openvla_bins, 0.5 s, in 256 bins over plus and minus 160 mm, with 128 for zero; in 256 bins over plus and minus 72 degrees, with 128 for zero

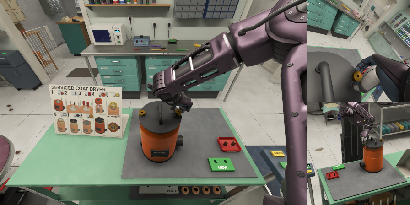R 101 39 511, 1 75 66, 80 -40 45, 29, tips 14 18 104, 20 59 105, 5 60 105, -9 36 47, -18 35 43. Base. Camera 652, 0 -75 -66

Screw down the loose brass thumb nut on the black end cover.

128 129 127 128 48 57 109 127 129 128 127 128 128 128 128 128 128 126 133 128 127 133 128 128 128
